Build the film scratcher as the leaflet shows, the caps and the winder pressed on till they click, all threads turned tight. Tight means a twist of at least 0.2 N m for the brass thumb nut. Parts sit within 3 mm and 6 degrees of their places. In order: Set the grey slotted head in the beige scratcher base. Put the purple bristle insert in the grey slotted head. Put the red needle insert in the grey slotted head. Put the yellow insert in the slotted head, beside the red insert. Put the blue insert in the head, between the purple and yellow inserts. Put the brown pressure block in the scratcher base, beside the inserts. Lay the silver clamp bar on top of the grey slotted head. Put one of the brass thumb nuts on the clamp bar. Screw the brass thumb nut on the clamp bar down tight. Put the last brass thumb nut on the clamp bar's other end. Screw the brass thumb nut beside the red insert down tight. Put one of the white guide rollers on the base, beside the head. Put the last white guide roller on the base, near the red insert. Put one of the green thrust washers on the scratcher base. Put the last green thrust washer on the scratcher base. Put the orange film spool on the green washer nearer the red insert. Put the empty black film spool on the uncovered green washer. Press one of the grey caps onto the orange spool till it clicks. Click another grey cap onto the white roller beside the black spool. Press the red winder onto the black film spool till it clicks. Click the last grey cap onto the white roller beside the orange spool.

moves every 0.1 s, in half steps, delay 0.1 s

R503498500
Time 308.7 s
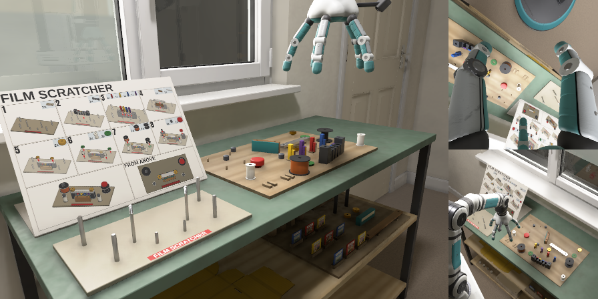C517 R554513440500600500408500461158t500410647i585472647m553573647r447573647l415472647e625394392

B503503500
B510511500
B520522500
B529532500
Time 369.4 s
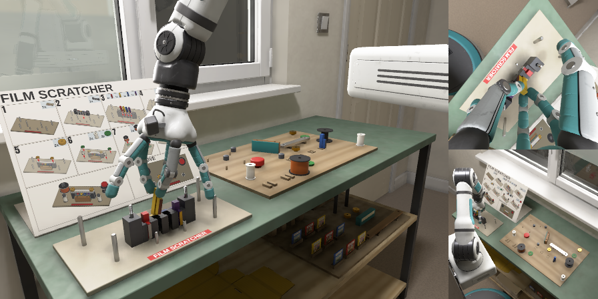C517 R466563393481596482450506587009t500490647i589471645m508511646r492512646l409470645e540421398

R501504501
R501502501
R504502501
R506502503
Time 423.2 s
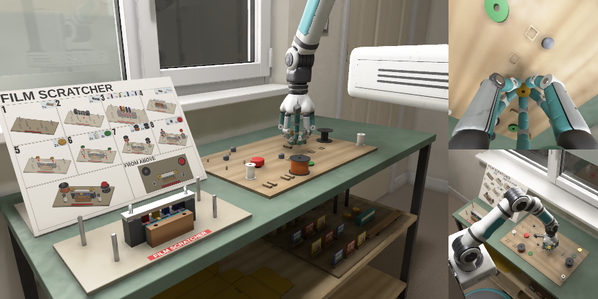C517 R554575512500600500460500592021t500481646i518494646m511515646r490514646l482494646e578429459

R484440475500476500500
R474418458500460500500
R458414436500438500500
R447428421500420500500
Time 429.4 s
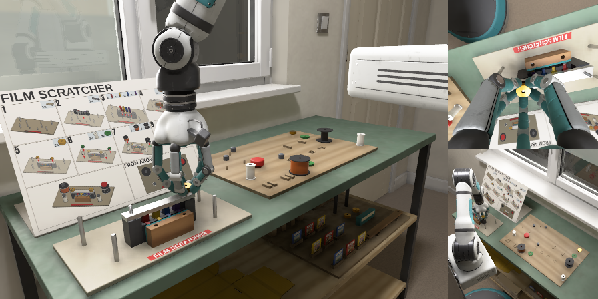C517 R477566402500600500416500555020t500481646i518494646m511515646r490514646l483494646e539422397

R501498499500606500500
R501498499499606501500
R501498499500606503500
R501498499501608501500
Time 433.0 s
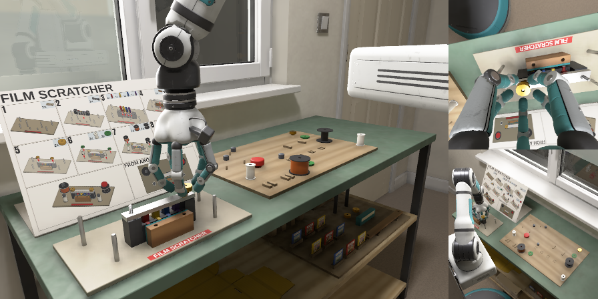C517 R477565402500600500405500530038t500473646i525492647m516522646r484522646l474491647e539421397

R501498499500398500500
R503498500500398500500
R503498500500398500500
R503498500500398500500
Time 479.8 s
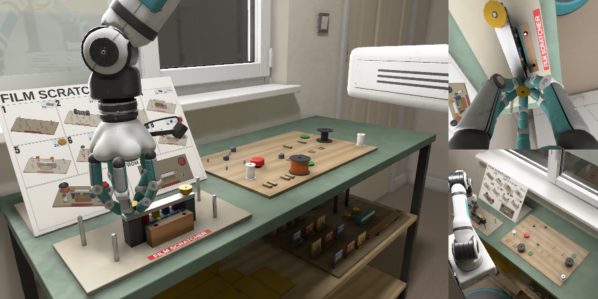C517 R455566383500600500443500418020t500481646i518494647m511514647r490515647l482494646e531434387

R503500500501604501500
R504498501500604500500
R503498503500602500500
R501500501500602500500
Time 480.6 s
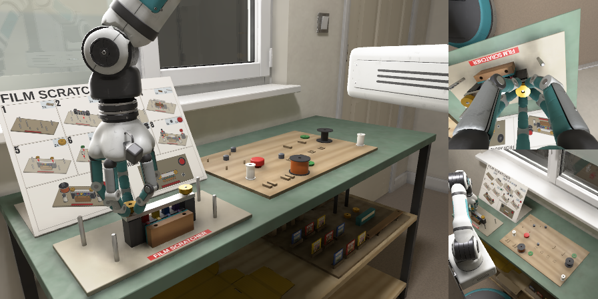C517 R455566383500600500417500556020t500481646i518495647m510515647r489514647l482494646e531434387

R503498500500604500500
R503498500500604500500
R503498500499604501500
R503498500499602501500
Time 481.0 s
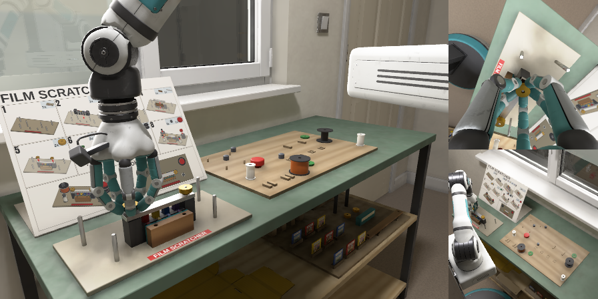C517 R455566383500600500480500598020t500481646i518494647m511514647r490514647l482494646e531434387

R503498500500602500500
R503498500500604500500
R503498500500604500500
R501498499500602500500
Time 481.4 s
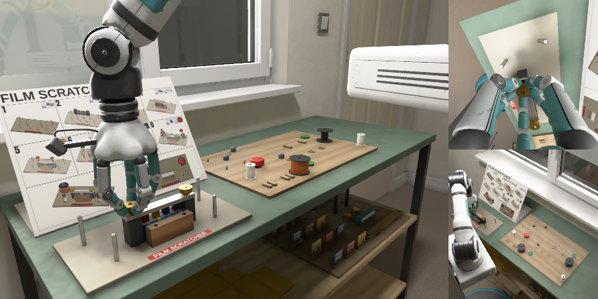C517 R455566383500600500554500584020t500481646i518494647m511514647r490514647l482494646e531434387

R501498499500602500500
R501498499501594501500
R503498500501556501500
R501498501500518500500
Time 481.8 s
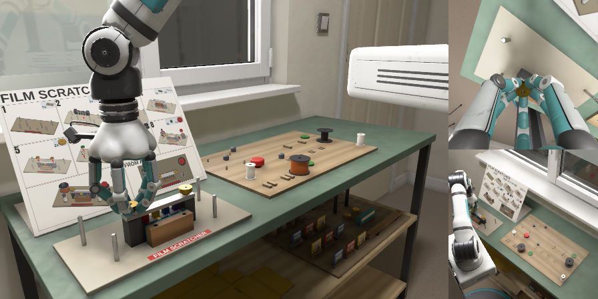C517 R455566383500600500596500529020t500481646i518494647m511514647r490514647l482494646e531434387

hold
hold
Rt501511494i486507492m492487492r509487492l512503494
R501498499499496501500t500503498i496502498m498496498r503496498l504501498
Rt500499500i501500500m501500500r500501500l499500500
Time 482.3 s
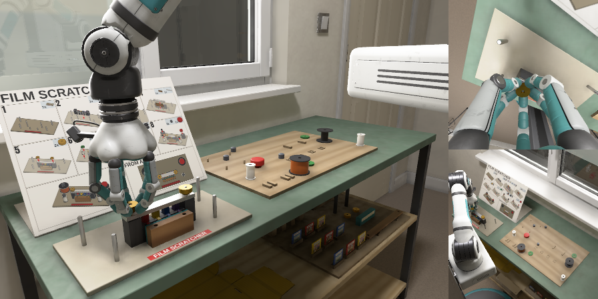C517 R455566383500600500596500526020t500481646i518494647m511514647r490514647l482494646e531434387

R503498500500494500500
R501498501500490500500t500499500m500500499r500500499
R500498500500482500500i500500499m500500499r500500499l499500499
R503496500501450501500t500497499i503499499m502502499r498502499l497499499
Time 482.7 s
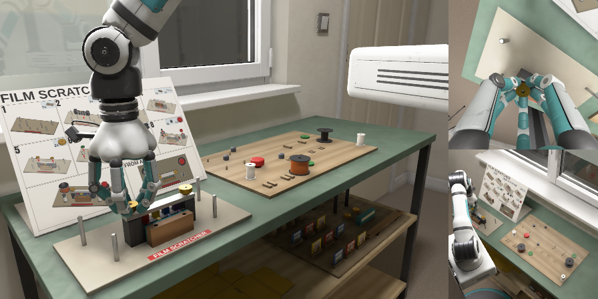C517 R455566383500600500595500531024t500479647i519494647m512516648r488516648l480494646e531434387

R503494500501416501500t500493500i507497500m505507499r495508499l493497500
R503494500500400500500t500494500r495508499l494498501
R503496500500398500500t500497500m503504500r497505500
R500496500500398500500i501500500r499501500l499500500
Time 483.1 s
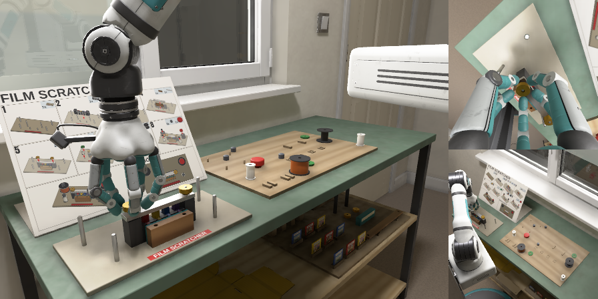C517 R455565383500600500565500576036t500473647i524492646m515521646r485521646l475492646e531433387

R501498499500398500500r501499500
R503498500500398500500
R503498500500398500500
R501498501500398500500
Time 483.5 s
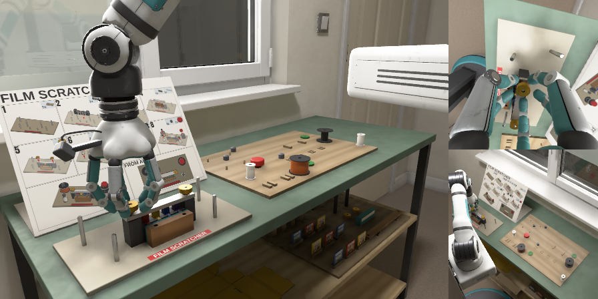C517 R455565383500600500494500600039t500473646i526492647m516522646r484522646l474492646e531433387

R503498500499398499500
R503498500500398500500
R503498500500398500500
R501498499500398500500
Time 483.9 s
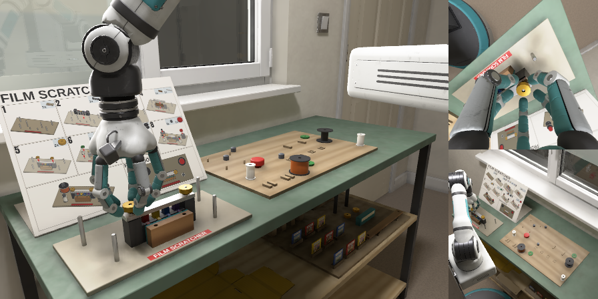C517 R455565383500600500426500568038t500473646i526492647m516522646r484522646l474492646e531433387

R500498500500398500500
R501498501500396500500
R503498500500396500500
R503498500500398500500
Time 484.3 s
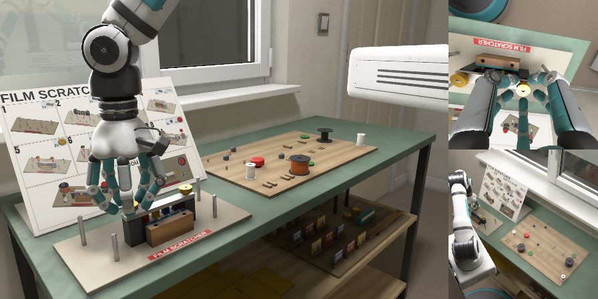C517 R455565383500600500400500497038t500473646i526492647m516522646r484522646l474492646e531433387

R503498500500398500500
R503498500500398500500
R503498500500398500500
R501498499500398500500
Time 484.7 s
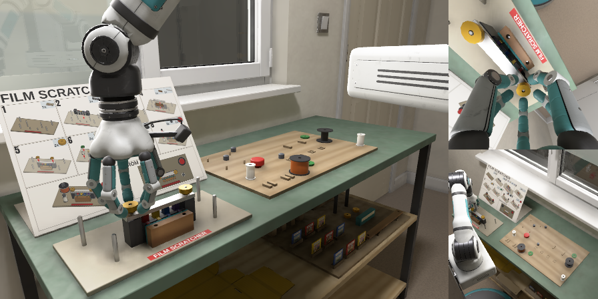C517 R455565383500600500431500428038t500473646i526492647m516522646r484522646l474492646e531433387

R501498499500398500500
R503498500500398500500
R503498500500398500500
R503496500500398500500
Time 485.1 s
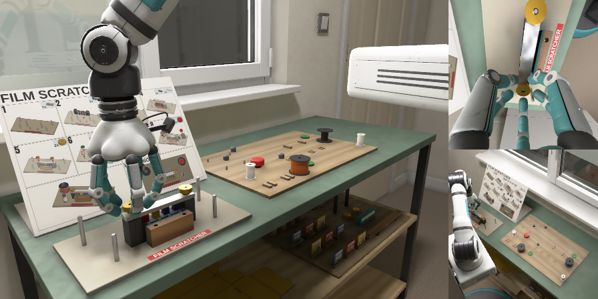C517 R455565383501600500500500400038t500473646i526492647m516522646r484522646l474492646e531434387

R503498500499398501500
R503498500499398501500
R501498501500398500500
R500496500501396501500
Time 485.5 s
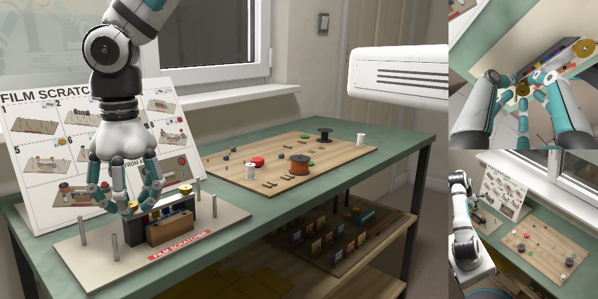C517 R455565383500600500570500428038t500473646i526492647m516522646r484522646l474492646e531433387

R503498500500406500500
R503498500500444500500
hold
hold
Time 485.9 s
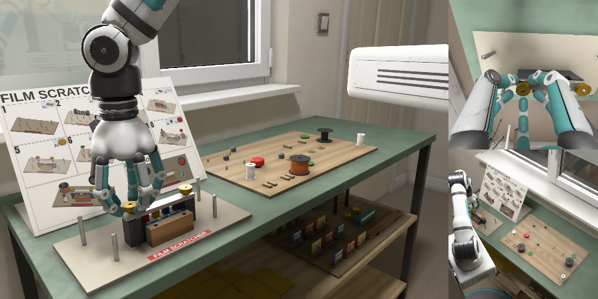C517 R455565383500600500599500483038t500473646i526492647m516522646r484522646l474492646e531433387

hold
R503498500500502500500t500503500i496501500m498497500r502497500l502501500
R503498500500504500500t500504500i495502500m497496500r502496500l504501500
R503498500500506500500t500504500r502496500
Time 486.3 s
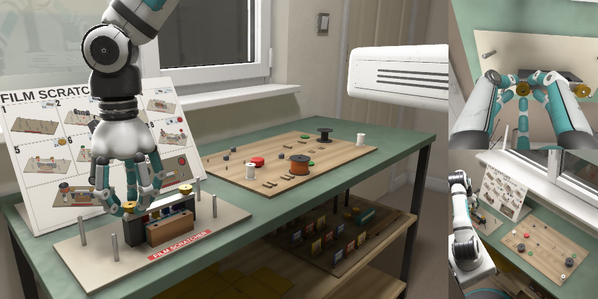C517 R455565383500600500599500483035t500475646i524492647m516521647r485521646l475492646e531433387

R503498500500506500500t500504500i495502500m497496500r503496500l504501500
R501498499499508501500t500504500i495501500m497496500r503496500l504501500
R501498499499518501500t500504500i495501500m497496500r503496500l504501500
R501498501500550500500t500504500i499500499m497496500r503496500l504501500
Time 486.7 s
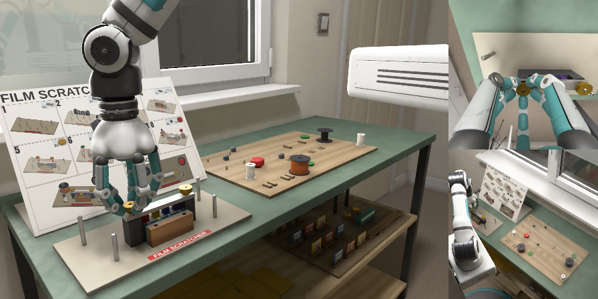C517 R455565383500600500597500477025t500480646i519494647m512517647r488516647l479493646e531433387

R503498500500584500500t500499500m499500500r500500499l504501500
R503498500500600500500t500503498i493503497m496495497r504495497l505501498
R503498500500602500500t500509495i485506493m492489492r508488492l511504493
R501498501500602500500t500514492i479508488m488484488r511483489l518506489
